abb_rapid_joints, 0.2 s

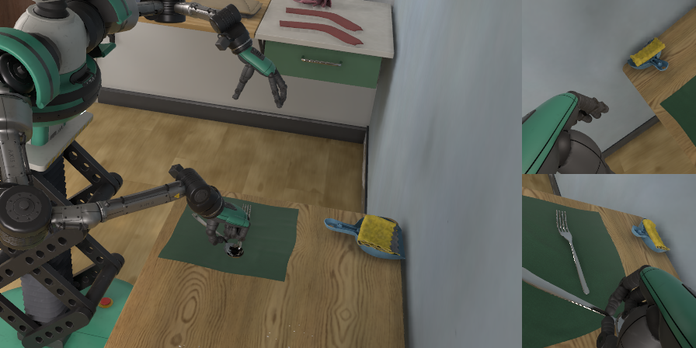R joints 45 50 -52 105 61 -55 -3, 500 -138 75, -1 0 -100, 69 72 -1, 0, tips 18 36 106, 19 52 108, 7 44 64, -10 42 58, -22 41 52. L joints 71 71 -56 126 60 -79 52, 484 239 265, 0 0 -100, -100 0 0, 96, tips 15 12 123, 21 -106 124, 4 -106 125, -13 -107 122, -28 -104 102. Torso joints 244. Base. Camera 719 -1288 993, -11 84 -53, 98 19 9
T_ROB_R: MoveAbsJ [44.9,50.3,-52.2,105.0,61.5,-55.4,-3.3], vmax, fine, tool0;
T_ROB_R: g_MoveTo 0.0;
T_ROB_R: Set_thumb [17.7,36.0,106.1];
T_ROB_R: Set_index [19.5,51.9,107.5];
T_ROB_R: Set_middle [6.6,44.5,64.4];
T_ROB_R: Set_ring [-9.8,42.2,57.5];
T_ROB_R: Set_little [-21.8,41.4,52.2];
T_ROB_L: MoveAbsJ [71.5,71.1,-56.3,125.8,59.8,-79.0,51.9], vmax, fine, tool0;
T_ROB_L: g_MoveTo 96.0;
T_ROB_L: Set_thumb [15.1,12.0,123.1];
T_ROB_L: Set_index [21.1,-105.7,124.2];
T_ROB_L: Set_middle [4.0,-106.2,125.3];
T_ROB_L: Set_ring [-12.5,-106.9,121.6];
T_ROB_L: Set_little [-28.1,-104.4,102.2];
Set_torso [244.2];
Set_base [0.0,0.0,0.0];

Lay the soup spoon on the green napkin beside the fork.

T_ROB_R: MoveAbsJ [41.9,40.7,-52.0,110.1,34.7,-65.7,30.0], vmax, fine, tool0;
T_ROB_R: Set_thumb [18.4,39.6,104.7];
T_ROB_R: Set_index [20.0,48.7,105.7];
T_ROB_R: Set_ring [-9.9,41.4,58.0];
T_ROB_R: Set_little [-21.6,41.4,52.1];
T_ROB_L: MoveAbsJ [71.5,71.1,-56.2,125.8,59.9,-79.0,51.9], vmax, fine, tool0;
